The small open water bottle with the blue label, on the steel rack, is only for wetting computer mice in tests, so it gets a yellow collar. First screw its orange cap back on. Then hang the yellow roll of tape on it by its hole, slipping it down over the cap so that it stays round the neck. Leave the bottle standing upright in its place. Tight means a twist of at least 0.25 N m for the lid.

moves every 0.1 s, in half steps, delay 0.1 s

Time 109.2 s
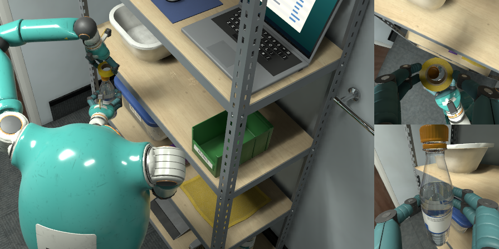C550 R441868594508518598600500492050t500467645i512534647m488534646e495897510 L442835593517595525583500444054t500536645i512465647m488465647e358793578

hold
hold
L500508503
L498518504
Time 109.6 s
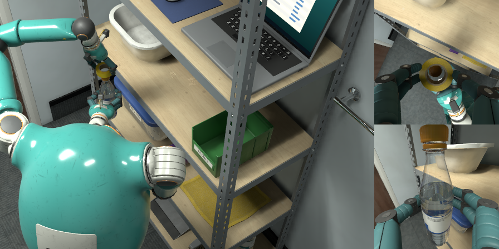C550 R441868594508518598600500492050t500467645i512534647m488534646e495897510 L441835593517595525583500444054t500536645i512465647m488465647e358793578

L500524503
L500520500
L500518500
L500516500
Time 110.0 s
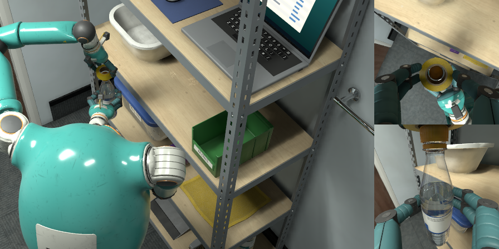C550 R441868594508518598600500492050t500467645i512534647m488534646e495897510 L441840594517595525583500444054t500536645i512465647m488465647e357796578

hold
hold
hold
hold
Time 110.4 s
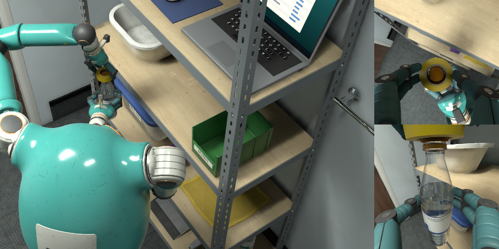C550 R441868594508518598600500492050t500467645i512534647m488534646e495897510 L441841594517595525583500444054t500536645i512465647m488465647e357796579

L500510500
L500520500
L499524498
L499524498
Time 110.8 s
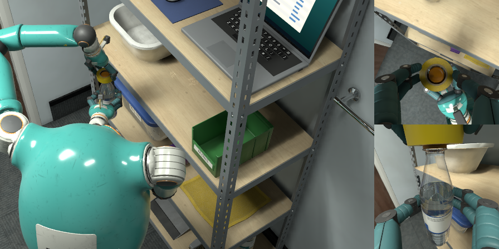C550 R441868594508518598600500492050t500467645i512534647m488534646e495897510 L441844594517595525583500444054t500536645i512465647m488465647e357798579

L500522500
L500520500t500491499i500507499m500507499
L500514500t500497500i500502500m500502500
Lt500501500i500499500m500499500
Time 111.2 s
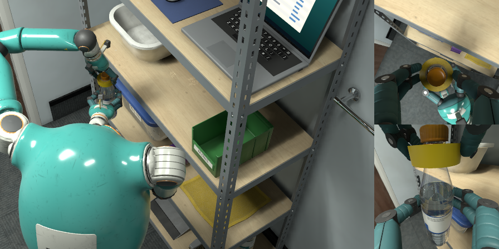C550 R441868594508518598600500492050t500467645i512534647m488534646e495897510 L441849594517595525583500444055t500537646i512465647m488465647e357800579

L500500500502500499500t500502500i500498500m500498500
Lt500503500i500497500m500497500
Lt500504500i500496500m500496500
Lt500510500i500489500m500489500
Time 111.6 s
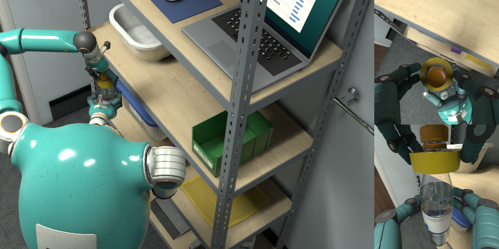C550 R441868594508518598600500492050t500467645i512534647m488534646e495897510 L441849594517595526583500444060t500540646i512463647m488462647e356800579

hold
hold
hold
hold
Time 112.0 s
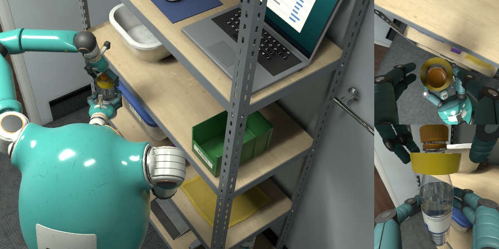C550 R441868594508518598600500492050t500467645i512534647m488534646e495897510 L441849594517595526583500444078t500548646i512453647m488453647e356800579

hold
hold
hold
L500496497
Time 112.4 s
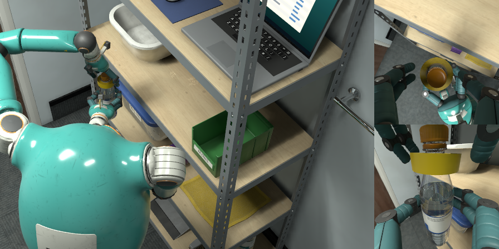C550 R441868594508518598600500492050t500467645i512534647m488534646e495897510 L441849594517595526583500444079t500549646i512452647m488452647e356800579

L500476497
L500452500e502470493
L495432504500498500500e499460488
R500496500 L487424509500494500500
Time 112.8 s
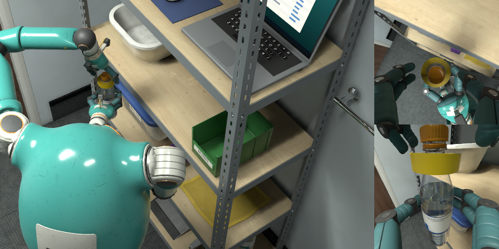C550 R441868594508518598600500492050t500467645i512534647m488534646e495897510 L441844594518595526583500444079t500549646i512452647m488452647e357797579

R506488501500506500500 L468432524503484498500
R511478502500514500500 L447446539506474498500
R517462503500522500500 L434458548508470497500
R522452503500528500500 L431468551509468496500
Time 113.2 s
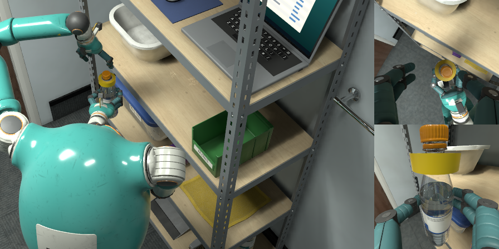C550 R443865595514518597599500486050t500467645i512534647m488534646e490896512 L433828600515594531590500456079t500549646i512452647m488452647e350790574

R528446504500532500500 L431474551509466496500
R534442505500536500500 L435476547509468499500
R534438505502538499500e448466541 L448480538507474500500
R534438505502538499500e455462543 L463486527504482499500
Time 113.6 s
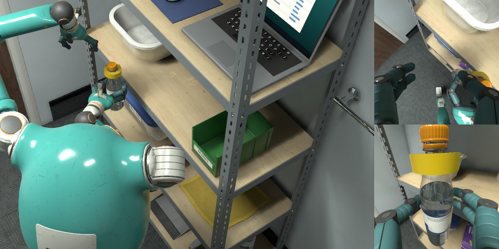C550 R450853595538518591592500462050t500467645i512534647m488534646e478890519 L418823611509592539598500478079t500549646i512452647m488452647e343789570

R538442502500538500500e460462539 L479492515503490500500
R548446497500536500500e472464536
R564456493500536500500
R579464487502534499500
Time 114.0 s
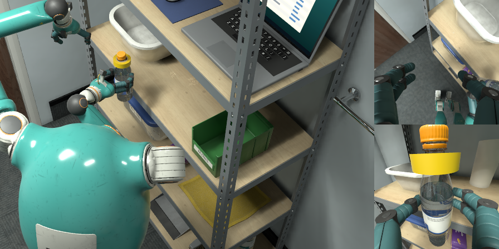C550 R460842595561518577578500438050t500467645i512534647m488534646e472883526 L414821614506591541599500485079t500549646i512452647m488452647e342789569

R589480480502530499500e505508494
R594492473500524500500
R596498469500522500500e515524477
R596496472502522499500e514522475
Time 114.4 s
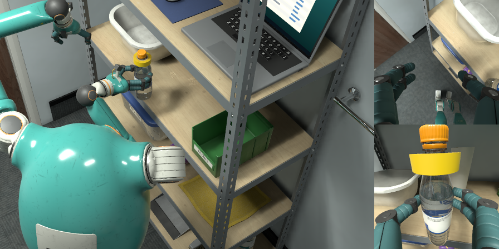C550 R480838590576518563564500423050t500467645i512534647m488534646e475886524 L415821614506591541599500485079t500549646i512452647m488452647e342789569

R596498472499522498500e523518483
R598498471499524498500e535514494
R596500469500526500500e522514489
R592500467502528499500e507512485
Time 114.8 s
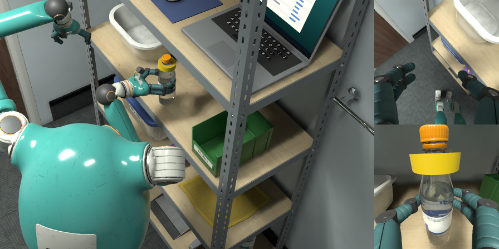C550 R502838584585518549550500413050t500467645i512534647m488534646e480889521 L415821614506591541599500484079t500549646i512452647m488452647e342789569

R583502464502532499500
R576504465500534500500
R570504464500536500500
R566506464500538500500e497500500
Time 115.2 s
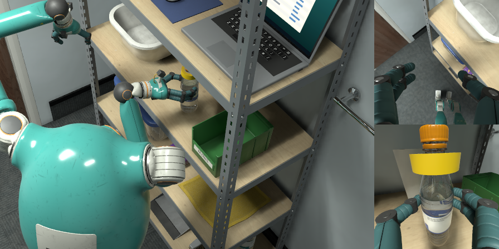C550 R520839576594518528528500404050t500467645i512534647m488534646e483890520 L415821614506591541599500484079t500549646i512452647m488452647e342789569

R558506468500536500500e494498499
R552506469499532498500e509498506
R544506475500526497500
R534510482500520500500
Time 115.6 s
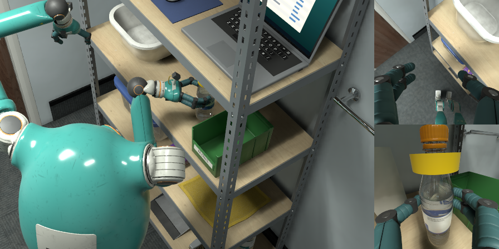C550 R531841569598518505505500400050t500467645i512534647m488534646e483890521 L414821614506591541599500484079t500549646i512452647m488452647e342789569

R523512488500512500500
R512518493500506500500
R508522497
R506522501500502500500
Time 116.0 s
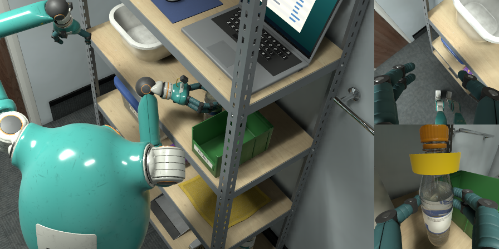C550 R537844566598518495495500400050t500467645i512534647m488534646e486891520 L415821614506591541599500484079t500549646i512452647m488452647e342789569

R501514502
hold
R498502501
hold
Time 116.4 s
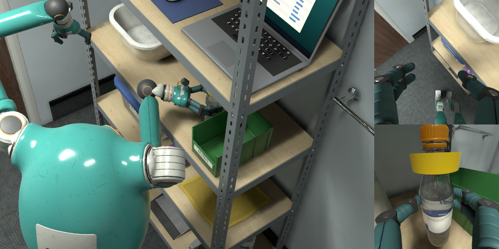C550 R538847566598517494494500400050t500467645i512534647m488534646e486892519 L415821614506591541599500485079t500549646i512452647m488452647e342789569

R500504500t500517496i500487497m500486496
Rt500506499i500495499m500495499
Rt500499500i500501500m500501500
Rt500498500i500502500m500502500
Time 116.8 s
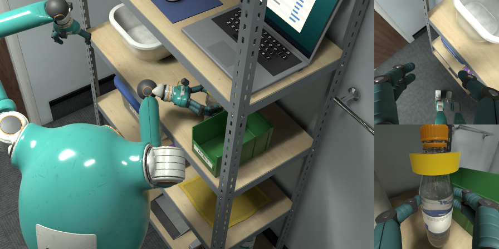C550 R538847566598517494494500400052t500466645i512535647m488535646e486892518 L415821614506591541599500485079t500549646i512452647m488452647e342789569

Rt500498500i500503500m500503500
Rt500497500i500503500m500503500
R500500500t500488500i500511500m500512501
Rt500485500i500512500m500512501
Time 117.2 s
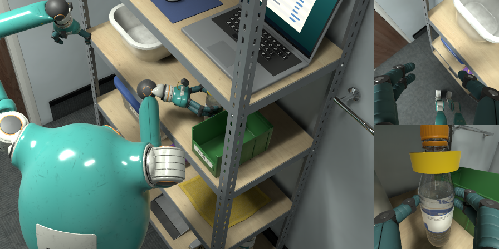C550 R538847566598518494494500400060t500462646i512539647m488539646e486892518 L415821614506591541599500484079t500549646i512452647m488452647e342789569

Rt500490500i500508500m500508500
hold
hold
hold
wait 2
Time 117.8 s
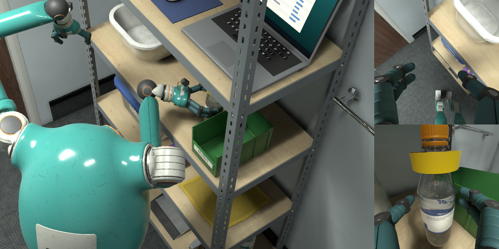C550 R538847566598518494494500400082t500450646i512549647m488549647e486892518 L415821614506591541599500484079t500549646i512452647m488452647e342789569

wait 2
R496498501
R478494501500498500500
R457490502500494500500
R442486505502492499500e475494503
R435484506500490497500e474494502
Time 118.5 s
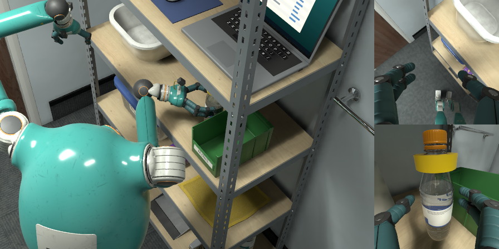C550 R533846566598518496496500400082t500450646i512549647m488549647e483891518 L415821614506591541599500485079t500549646i512452647m488452647e342789569

R429484512500484493500e474498494
R425484515501480487500e490500493
R424486518501476484500e500504490
R429486522501474482500
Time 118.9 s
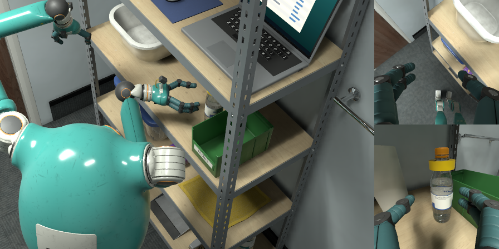C550 R516842569599511509509500400082t500450646i512549647m488549647e479891517 L415821614506591541599500485079t500549646i512452647m488452647e342789569

R444490519501478484500
R462494513502486489500
R480496507
R494500502502498499500
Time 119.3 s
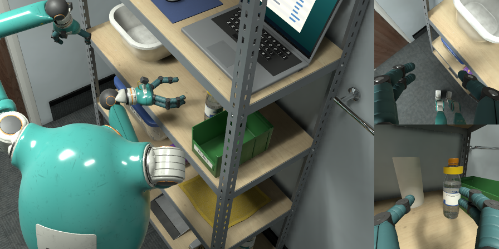C550 R505840573597501523523500403082t500450646i512549647m488549647e478892515 L415821614506591541599500485079t500549646i512452647m488452647e342789569

R500500500
hold
hold
hold
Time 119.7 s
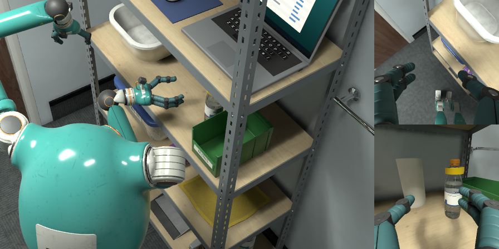C550 R505840573597500523523500403082t500450646i512549647m488549647e478892515 L415821614506591541599500484079t500549646i512452647m488452647e342789569

hold
hold
hold
hold
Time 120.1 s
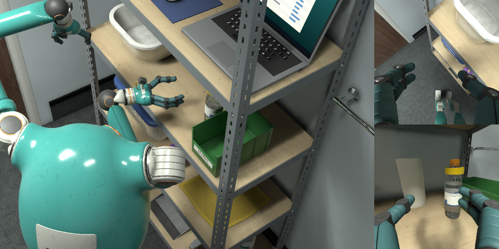C550 R505840573597500523523500403082t500450646i512549647m488549647e478892515 L415821614506591541599500484079t500549646i512452647m488452647e342789569

hold
hold
hold
hold
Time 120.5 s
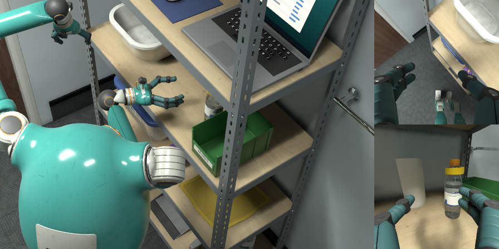C550 R505840573597500523523500403082t500450646i512549647m488549647e478892515 L415821614506591541599500484079t500549646i512452647m488452647e342789569

done
